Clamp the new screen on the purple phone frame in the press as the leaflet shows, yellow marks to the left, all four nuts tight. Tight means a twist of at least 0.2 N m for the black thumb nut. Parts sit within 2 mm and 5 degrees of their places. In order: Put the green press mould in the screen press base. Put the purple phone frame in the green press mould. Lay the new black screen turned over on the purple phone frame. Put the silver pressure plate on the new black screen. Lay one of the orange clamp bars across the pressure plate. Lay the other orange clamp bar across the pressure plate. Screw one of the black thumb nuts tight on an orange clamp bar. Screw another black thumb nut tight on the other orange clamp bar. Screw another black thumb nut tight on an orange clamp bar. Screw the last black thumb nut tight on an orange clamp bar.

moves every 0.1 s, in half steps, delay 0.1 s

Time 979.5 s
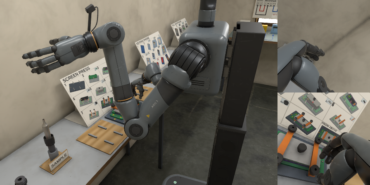C529 R496660532493600503429493571036t513521623i526574624m506573624r487541560e593635553 L427551411406517531528485595096t517513622i529394623m506393625r482393621e498627415

R541474493519464530500t503485500i501515500m500515500r500500505 L503498503
R539478490519462530500i501508500m500509500
R539480490519464532500i500502500r500500502
R539482490519464532500e561416557
R538484488517462529500e544414555 L499500497
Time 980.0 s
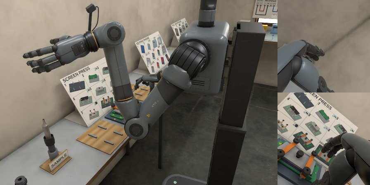C529 R505652530462591514418460541070t517504623i528591625m506590624r487540566e614619567 L427551411406517531528485595096t517513622i529394623m506393625r482393621e498627415

R531486489515468524500e529426544
R523492493511476518500 L500500500
R514498496505486510500
hold
hold
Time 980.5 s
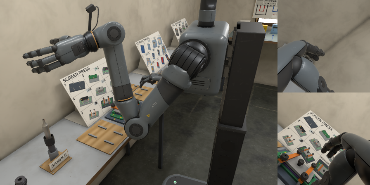C529 R511648528444582513420442518070t517504623i528590625m506590624r487540566e621603577 L427551411406517531528485595096t517513622i529394623m506393625r482393621e498627415

hold
hold
hold
hold
hold
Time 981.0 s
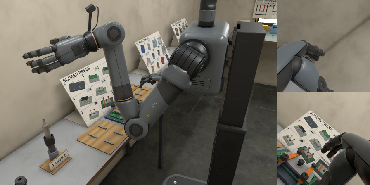C529 R511648528444582512420442518070t517504623i528590625m506590624r487540566e621602578 L427551411406517531528485595096t517513622i529394623m506393625r482393621e498627415

hold
hold
hold
hold
hold
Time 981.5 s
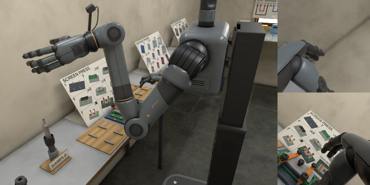C529 R511648528444582512420442518070t517504623i528590625m506590624r487540566e621602578 L427551411406517531528485595096t517513622i529394623m506393625r482393621e498627415

done
